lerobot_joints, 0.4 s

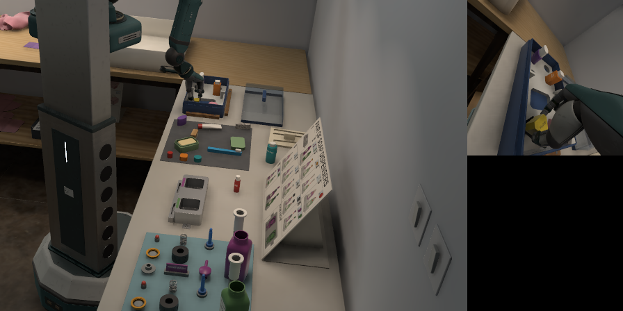R joints 23 72 123 -53 -20, 426 -151 51, -3 -21 -98, 99 -12 -1, 20, tips 11 20 125, 16 64 124, 7 45 63. Torso joints 838. Base. Camera -1315 -1311 1026, 76 41 -51, 53 -84 10
{"j1.pos": 22.8, "j2.pos": 72.1, "j3.pos": 122.6, "j4.pos": -52.9, "j5.pos": -20.1, "grip.pos": 20, "thumb_x.pos": 11.0, "thumb_y.pos": 19.8, "thumb_z.pos": 124.6, "index_x.pos": 16.1, "index_y.pos": 64.2, "index_z.pos": 124.4, "middle_x.pos": 6.8, "middle_y.pos": 44.6, "middle_z.pos": 63.1, "t1.pos": 838.4, "forward.pos": 0.0, "left.pos": 0.0, "turn_left.pos": 0.0}

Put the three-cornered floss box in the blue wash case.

{"j1.pos": 23.2, "j2.pos": 73.3, "j3.pos": 122.0, "j4.pos": -54.1, "j5.pos": -16.8, "grip.pos": 5, "thumb_x.pos": 13.0, "thumb_y.pos": 33.5, "thumb_z.pos": 122.5, "index_x.pos": 17.6, "index_y.pos": 52.5, "index_z.pos": 120.7, "middle_x.pos": 6.8, "middle_y.pos": 44.6, "middle_z.pos": 63.0, "t1.pos": 838.4, "forward.pos": 0.0, "left.pos": 0.0, "turn_left.pos": 0.0}
